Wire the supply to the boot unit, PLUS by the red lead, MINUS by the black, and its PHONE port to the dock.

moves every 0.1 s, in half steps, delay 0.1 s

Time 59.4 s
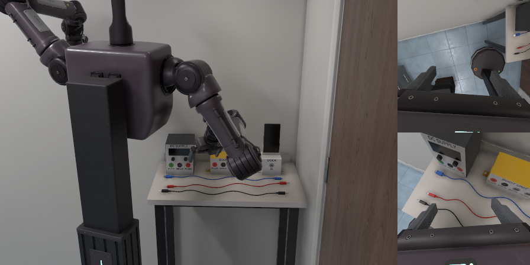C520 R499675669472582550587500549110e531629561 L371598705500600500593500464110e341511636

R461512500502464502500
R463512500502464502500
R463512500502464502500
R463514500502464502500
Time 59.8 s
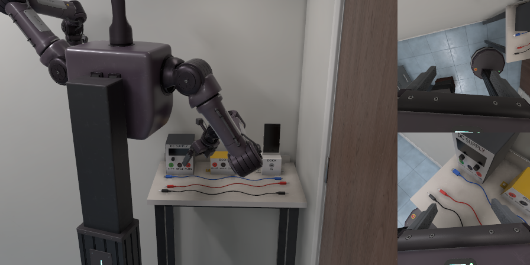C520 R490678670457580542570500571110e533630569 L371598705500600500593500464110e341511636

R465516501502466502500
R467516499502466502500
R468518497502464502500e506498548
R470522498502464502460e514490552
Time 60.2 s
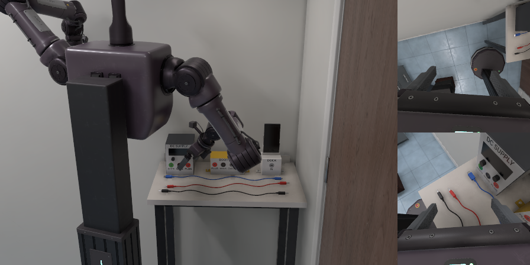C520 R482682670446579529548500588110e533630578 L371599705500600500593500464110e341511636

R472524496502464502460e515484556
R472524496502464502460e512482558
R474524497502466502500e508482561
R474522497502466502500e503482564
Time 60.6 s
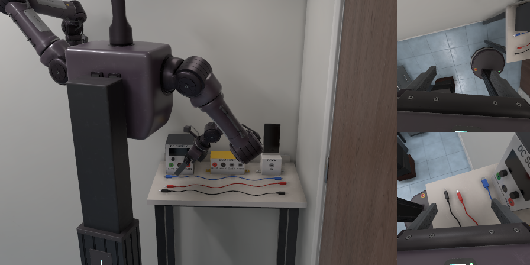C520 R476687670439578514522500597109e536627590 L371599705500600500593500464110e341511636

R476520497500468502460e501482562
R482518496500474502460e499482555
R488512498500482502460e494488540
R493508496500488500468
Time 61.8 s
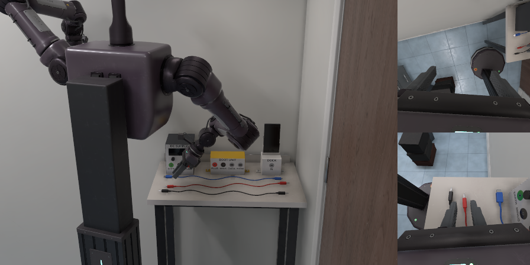C520 R469696670436577497496501600027e533624604 L371599705500600500593500464110e341511636

R488540498
R491536496
R490528498
R494522499
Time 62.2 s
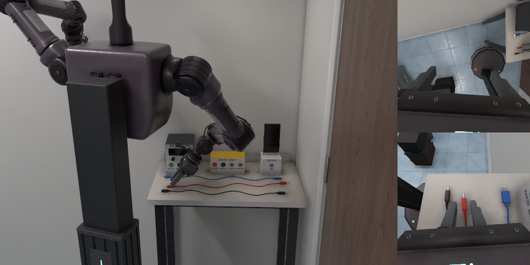C520 R467704670436577497496501600027e531625604 L371599705500600500593500464110e341511636

R497516497
hold
hold
R500498498502500500473
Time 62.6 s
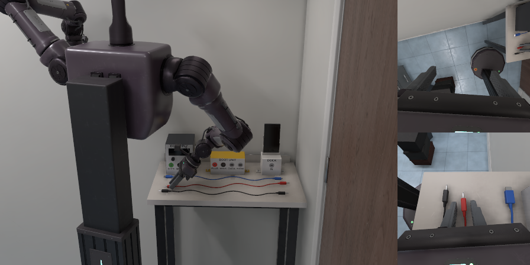C520 R466707670436577497496501600027e529626605 L371599705500600500593500464110e341511636

hold
hold
hold
hold
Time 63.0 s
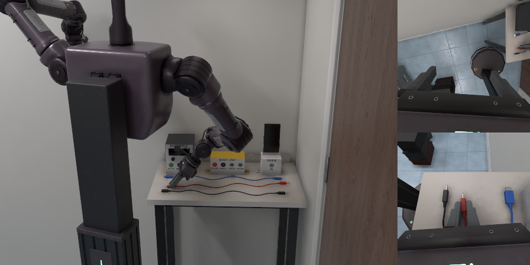C520 R466707670436577498496500600010e529626605 L371599705500600500593500464110e341511636

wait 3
R502494498500508500500
R504488501500518500500
R506484501500526500500
R508478502500530500500
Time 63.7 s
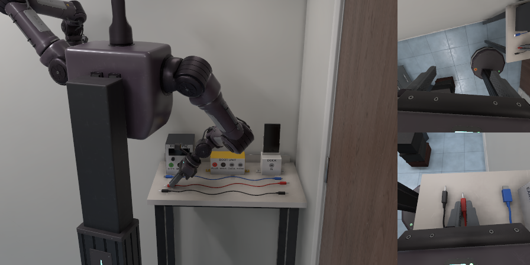C520 R466705670436577503505500600010e531627599 L371599705500600500593500464110e341511636

R508476502500534500500
R509474504500536500500
R509474504500538500500
R509474504502538500500
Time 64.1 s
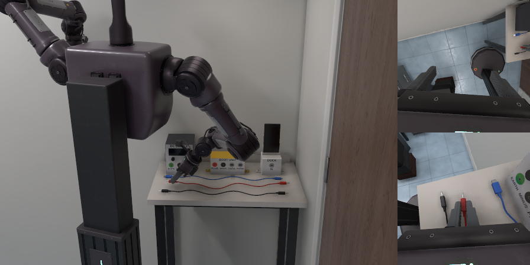C520 R468701671438577517528500596010e533629590 L371598705500600500593500464110e341511636

R509476504502538500500
R511476504500538500500
R513478505500538500500
R513482505502536500500
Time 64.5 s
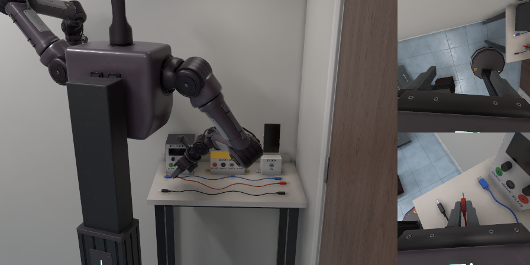C520 R470695673448577537557500582010e534630577 L371599705500600500593500464110e341511636

R513488505502536500500
R515492507500538500500
R515494507500538500500
R515494507500538500500
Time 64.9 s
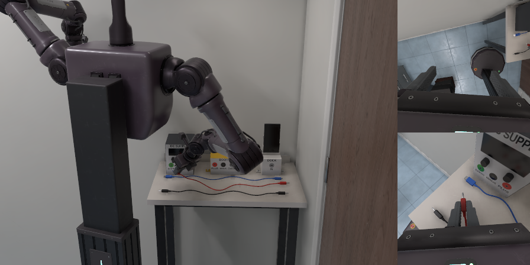C520 R473693674458577549576500565010e533630570 L371599705500600500593500464110e341511636

R517496506500538500500
R517496506502536500500
R517496506502536498500
R517494506500538498500
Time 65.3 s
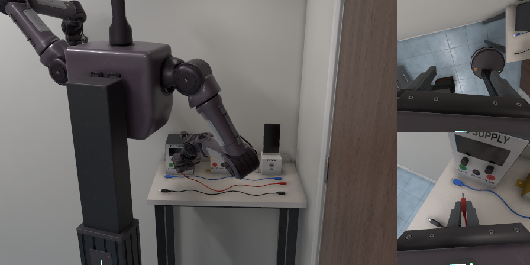C520 R476692676473577558591500541010e529632565 L371599705500600500593500464110e341511636

R518496504500538500500
R520496504500538500500
R519498508500536500500
R516504512500534500500
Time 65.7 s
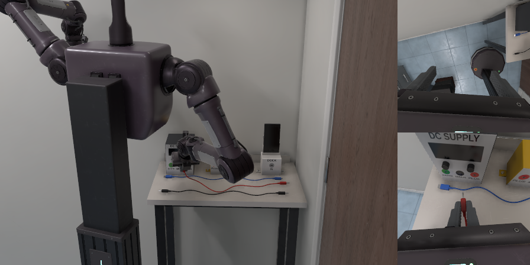C520 R480691678491577563599500514010e524634562 L371599705500600500593500464110e341511636

R512516521500524498500
R510526531502514498500
R507520536
R503510533
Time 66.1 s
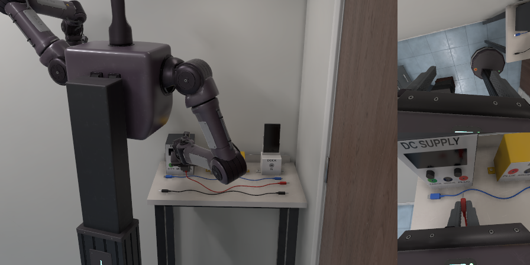C520 R483695684504577564600500494010e518637569 L371599705500600500593500464110e341511636

R502502519
hold
hold
hold
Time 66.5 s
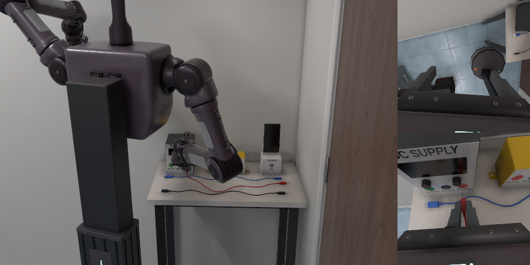C520 R483696688504576564600500495010e517638571 L371599705500600500593500464110e341511636

hold
hold
R504498511
R506498522
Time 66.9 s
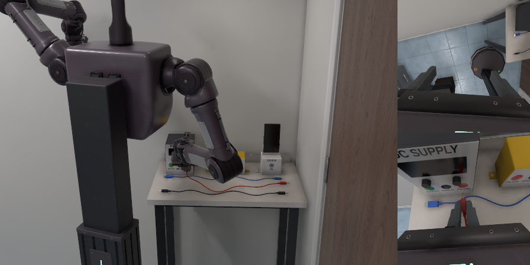C520 R483696688504576564600500495010e517638571 L371599705500600500593500464110e341511636

R503498523
R502498519
R503498517
R502498519
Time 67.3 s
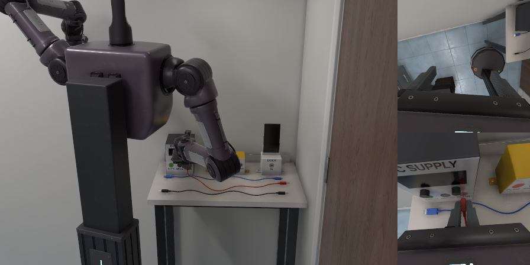C520 R484696693504576564600500495010e516638574 L371599705500600500593500464110e341511636

R502498521
R503500523
R503500523502500500500
hold
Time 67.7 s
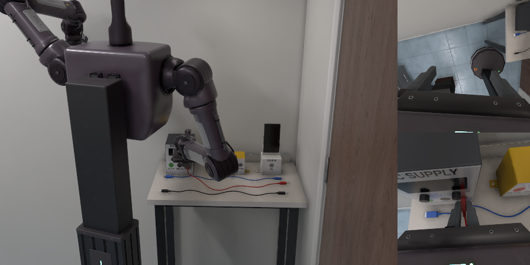C520 R484696695504577563600500495010e514639577 L371598704500600500593500464110e341511636

L502500502
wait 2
R503500517
R502500521
hold
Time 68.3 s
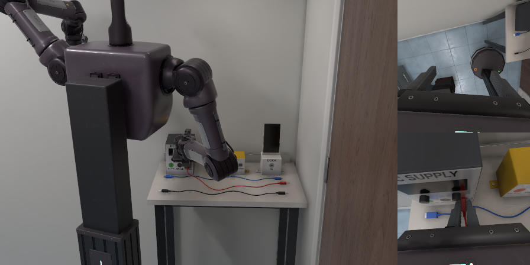C520 R484696695504577563600500495010e514639577 L371598704500600500593500464110e341511637

hold
hold
R503500515
R503500507
R502500500
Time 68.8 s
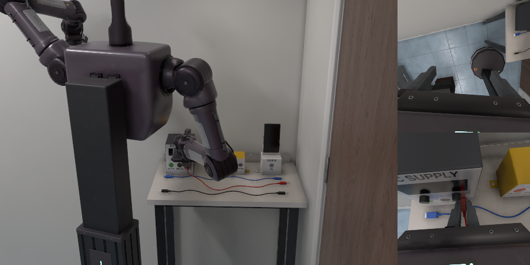C520 R484696695504578563600500494010e514639577 L371598704500600500593500464110e341511637

R501498494
R499498494
hold
hold
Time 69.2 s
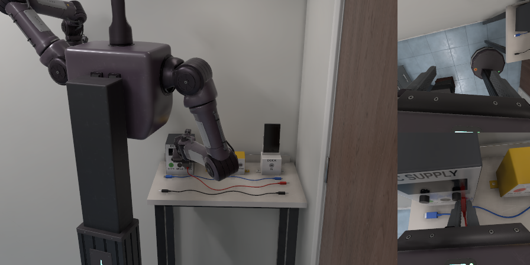C520 R484696695504577564600500494010e515639576 L371599706500600500593500464110e341511636

hold
R501498494500500500519
hold
hold
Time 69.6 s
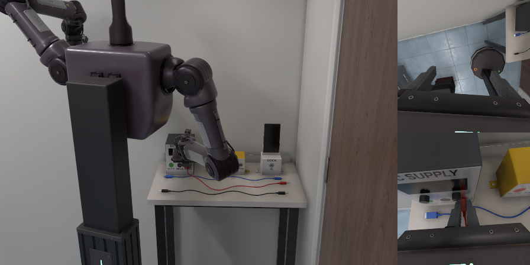C520 R484696695504577564600500494010e515639576 L371599705500600500593500464110e341511636

R501498494
R501496494
R505480485500504500500
R512462474500512500500
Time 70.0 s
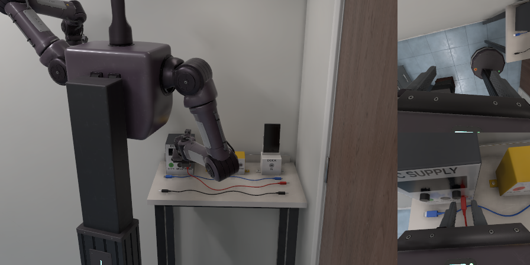C520 R484695694504577564600500494029e515639575 L371598705500600500593500464110e341511636

R528454463502520500500e525492479
R549458459500528500497e529488480
R568472467500534500500e523490488
R576488477500536500500
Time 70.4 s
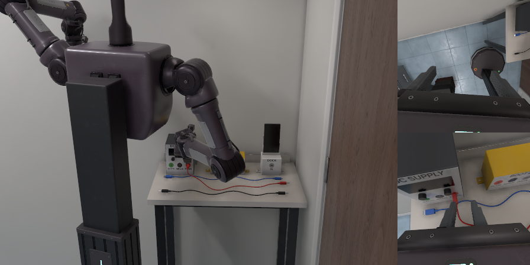C520 R490687687513577563598500480029e520637570 L371598705500600500593500464110e341511636

R581496483500536500500
R583498485500536500500
R583500485500536498500
R581498483500536498500
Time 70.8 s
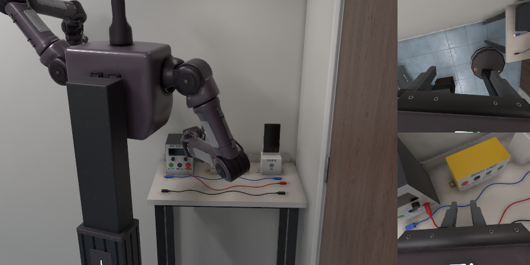C520 R510685683531577556588500452026e523635569 L371599705500600500593500464110e341511636

R582498481500536500500
R582500481500536500500
R581500483500536500500
R581498483500536500500
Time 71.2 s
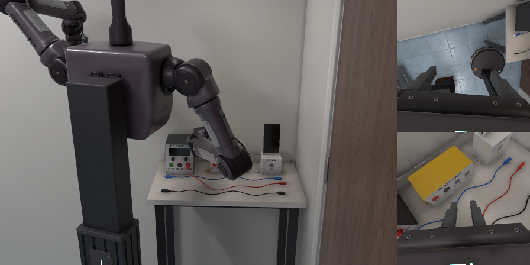C520 R525685680543577547574500432026e525635570 L371598705500600500593500464110e341511636

R582498481500536498500e514494519
R580498480500536498500e516494522
R580498480500536500500e510496522
R580500480500536500500e505498524
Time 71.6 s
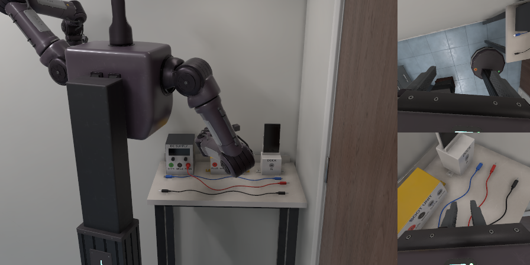C520 R545685675556577532549500413026e528634574 L371599705500600500593500464110e341511636

R580500480500536500500e505498526
R579500482500536500500
R581508486500532500500
R581516493500528500500
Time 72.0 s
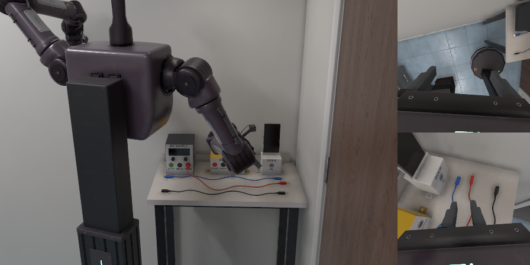C520 R563685672562577516524500403026e528634580 L371598705500600500593500464110e341511636

R572522499500522500500
R563524503500518498500
R550524504500512500500
R540520506500508500500
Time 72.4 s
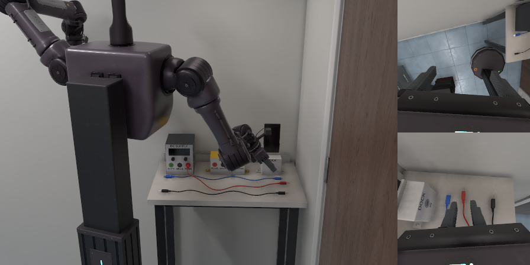C520 R577690672564576506509500400026e525634586 L371598705500600500593500464110e341511636

R522510505
R506502499
hold
hold
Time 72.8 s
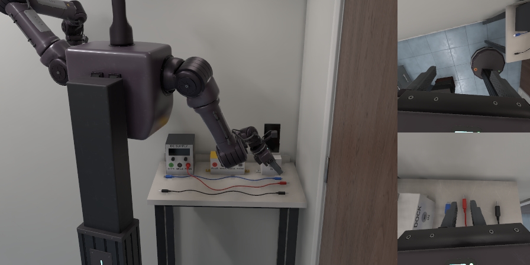C520 R582693673564577503505500400026e524634590 L371599705500600500593500464110e341511636

R502514498
R506532499500502500500
R508540500500504500500
R510540500502504500500
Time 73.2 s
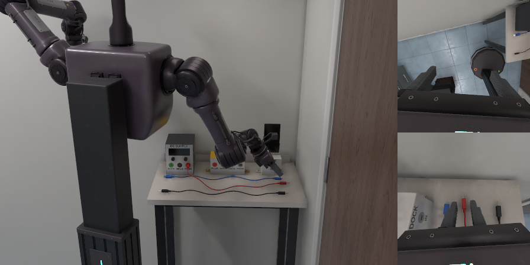C520 R583698673564576502504499400026e522635592 L371598705500600500593500464110e341511636

R509536498502504500500
R507528497
R505520497
R505514497
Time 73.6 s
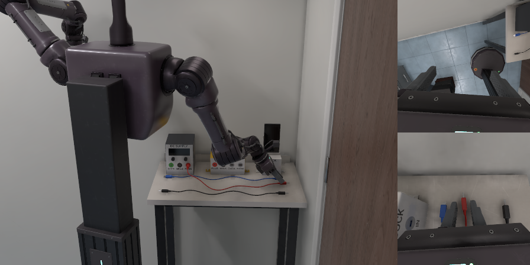C520 R585705673564576501502500400026e520635595 L371598705500600500593500464110e341511636

R505508497
hold
hold
R500498498500500500474
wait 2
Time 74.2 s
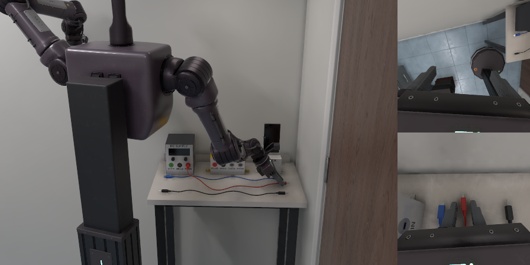C520 R586707673564576502502500400026e519635596 L371598705500600500593500464110e341511636

hold
hold
hold
hold
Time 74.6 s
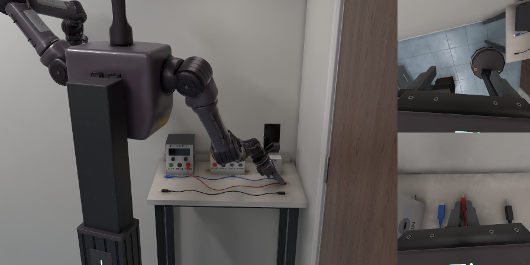C520 R586707673564576502502500400010e519635596 L371598705500600500593500464110e341511636

hold
R491474496500494500500
R481448494500486500500
R466434485500478500500e521504429
R452432476500470498500
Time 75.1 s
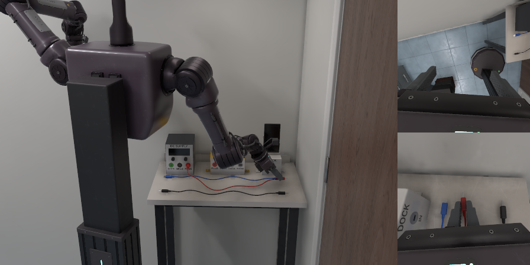C520 R581697672564576508512500401010e522636586 L371599705500600500593500464110e341511636

R442446465500464498500
R435462458500462498500
R431472457500462498500
R429478460500462498500
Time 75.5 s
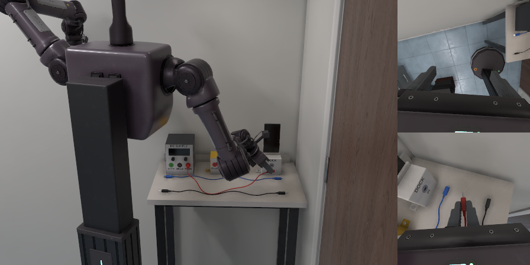C520 R569689665561576524536500407010e523635569 L371598705500600500593500464110e341511636

R425484468500464498500
R421490475500464498500
R416496482500462500500
R412500490502462500500
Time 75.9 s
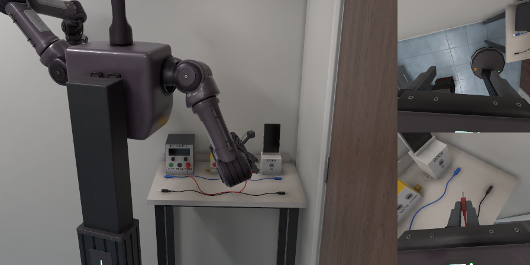C520 R550686659551575542563499423010e522630548 L371598705500600500593500464110e341511636

R409500495502462498500e509480467
R409502497502462498500e513482476
R409502497502462500500e510484482
R412502500502462500500
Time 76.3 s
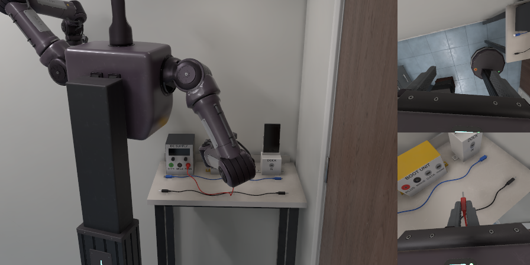C520 R530686658538574556583500444010e524626542 L371598705500600500593500464110e341511636

R422506510500462500500
R435508527500464500500
R453510547502464500500
R468514563502462500500
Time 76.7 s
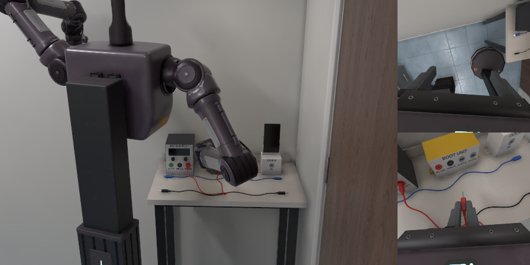C520 R515688664521573565595499469010e525626544 L371598705500600500593500464110e341511636

R482518574502464500500
R492522576502468500500
R498528567502478502500
R501530551500490502500
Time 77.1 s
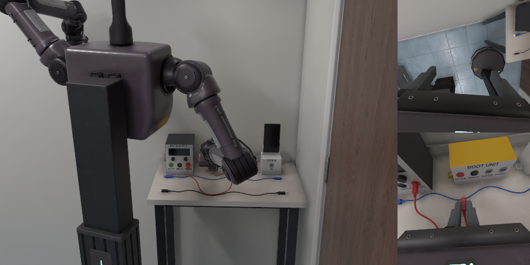C520 R513692679507572569600499490010e527630553 L371599705500600500593500464110e341511636

R501522541
R501510533
R502502519
hold
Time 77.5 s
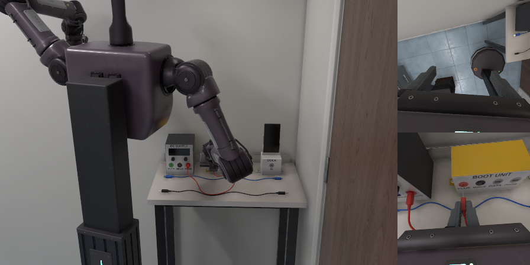C520 R513696688505573568600500493010e524634563 L371599705500600500593500464110e341511636

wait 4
R502498498
hold
hold
hold
R504498509
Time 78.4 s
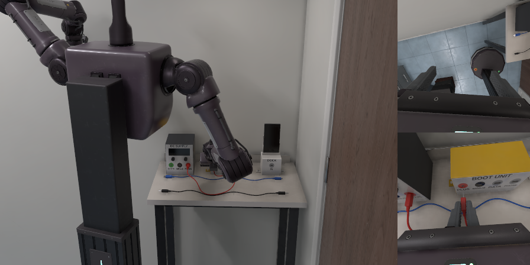C520 R513696688505573568600500493010e524634563 L371599705500600500593500464110e341511636

R506498522
R503498523
R502500519
R502498519
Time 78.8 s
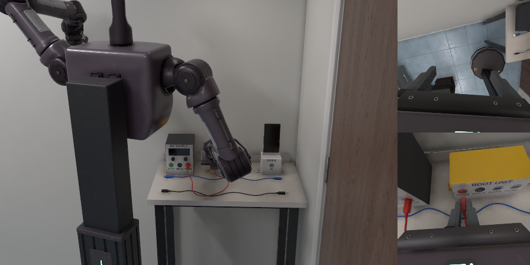C520 R514696692505573568600500493010e524635567 L371598705500600500593500464110e341511636

R504498521502500500500
R505498526
R504498529
R506498530
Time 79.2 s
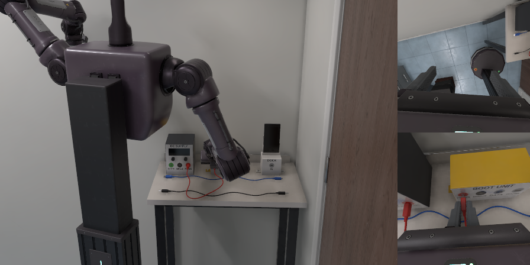C520 R514696693505574567600500493010e523635569 L371598704500600500593500464110e341511636

hold
hold
R505498534
R506498538
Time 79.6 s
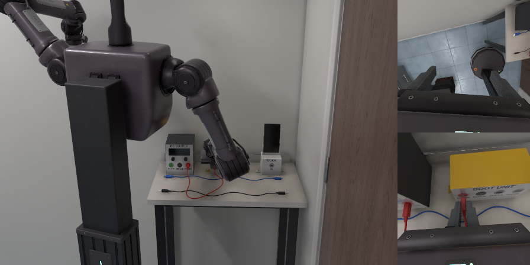C520 R514696694504575567600500493010e523636571 L371598704500600500593500464110e341511637

R506498538
R505496536
hold
hold
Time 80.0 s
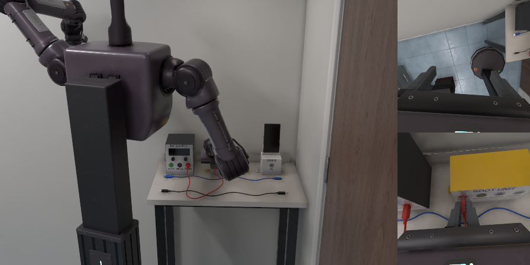C520 R514696695504575566600500494010e523636572 L371598704500600500593500464110e341511637

R505496536
R504496538
hold
hold
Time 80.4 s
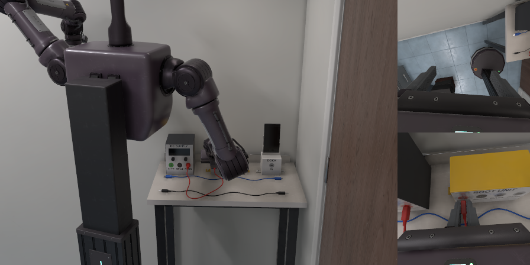C520 R514697695505575566600500493010e523636573 L371598704500600500593500464110e341511637

hold
R505494536
R504494538
R504494538
R505494536
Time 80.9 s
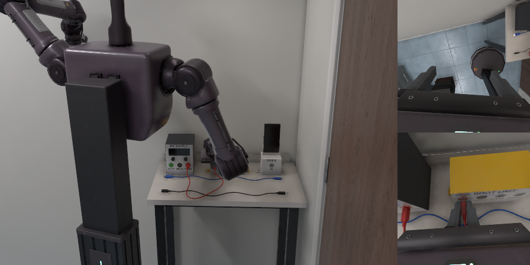C520 R514697696505575566600500493010e522636573 L371598704500600500593500464110e341511637

hold
hold
R503494523
R503494513
R502494502
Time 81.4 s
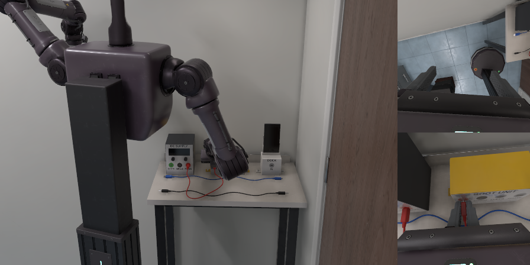C520 R514697696505575566600500493010e522636573 L371598704500600500593500464110e341511637

R501494494
R499494494
hold
hold
